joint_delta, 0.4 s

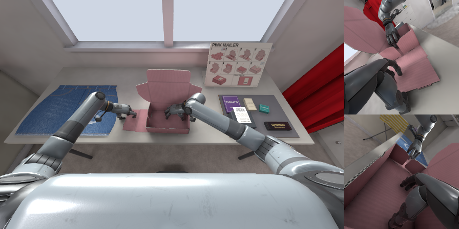R joints 26 34 -51 100 57 -53 -30, 493 -18 17, 5 1 -100, 21 98 2, 89, tips 17 -6 123, 28 98 125, 6 99 124, -17 99 121. L joints 12 45 -17 85 90 -70 -76, 502 287 3, 2 -13 -99, -21 97 -13, 29, tips 17 -15 108, 27 -78 109, 6 -44 75, -13 -40 67. Torso joints 668. Base. Camera 115 0 668, 53 0 -85, 0 -100 0

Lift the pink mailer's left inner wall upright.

R500492494477507505488485t501511502i500500500m500499501r500500500 L505494495498495502506501t500500501i499500500m500500500r500500500 T499 B500500500
